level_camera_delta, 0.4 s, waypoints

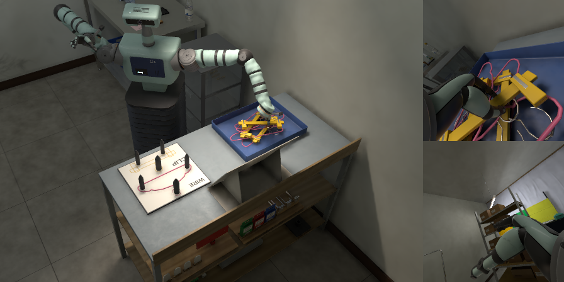R -553 938 1568, 48 6 -88, -74 -51 -44, 81, tips 13 -10 103, 18 89 104, 3 90 105. L 350 1470 1682, 18 98 -4, 4 -4 -100, 11, tips 13 -23 105, 13 -55 106, 5 -37 62. Base. Camera 2349, 1 69 72, 100 -2 0

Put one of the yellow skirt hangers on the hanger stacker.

R500500500500500500500 L500495500500500500489t503468486i506531484m500500496 B500500500
